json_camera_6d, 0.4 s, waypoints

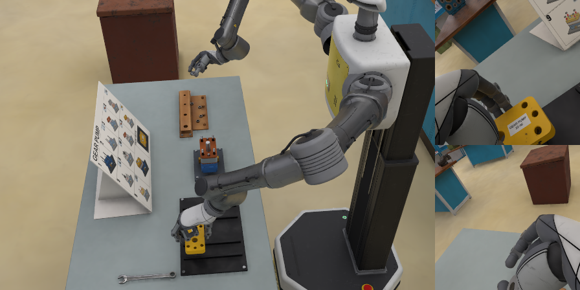R -109 -290 2024, -72 68 16, -25 -47 85, 9, tips 17 32 122, 18 69 124, 7 47 80, -11 44 71. L -69 272 1504, 3 75 66, 100 -7 3, 53, tips 13 -16 134, 25 -84 135, 7 -84 135, -11 -47 60. Base. Camera 1279, -3 -75 -66
{"right": {"position": [-0.109, -0.290, 2.024], "rotation": [-0.651, -0.569, -0.502, -0.248, -0.466, 0.849], "gripper": 0.009, "thumb": [0.017, 0.032, 0.122], "index": [0.018, 0.069, 0.124], "middle": [0.007, 0.047, 0.080], "ring": [-0.011, 0.044, 0.071]}, "left": {"position": [-0.069, 0.272, 1.504], "rotation": [-0.065, -0.660, 0.749, 0.997, -0.067, 0.028], "gripper": 0.053, "thumb": [0.013, -0.016, 0.134], "index": [0.025, -0.084, 0.135], "middle": [0.007, -0.084, 0.135], "ring": [-0.011, -0.047, 0.060]}, "base": [0.000, 0.000, 0.000]}

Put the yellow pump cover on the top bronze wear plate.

{"right": {"position": [-0.108, -0.290, 2.024], "rotation": [-0.651, -0.570, -0.502, -0.248, -0.465, 0.850], "gripper": 0.009, "thumb": [0.017, 0.032, 0.122], "index": [0.017, 0.069, 0.124], "middle": [0.007, 0.048, 0.080], "ring": [-0.011, 0.044, 0.071]}, "left": {"position": [-0.064, 0.193, 1.531], "rotation": [-0.063, -0.666, 0.743, 0.997, -0.066, 0.026], "gripper": 0.038, "thumb": [0.013, -0.039, 0.130], "index": [0.025, -0.072, 0.134], "middle": [0.006, -0.074, 0.132], "ring": [-0.011, -0.046, 0.060]}, "base": [0.000, 0.000, 0.000]}
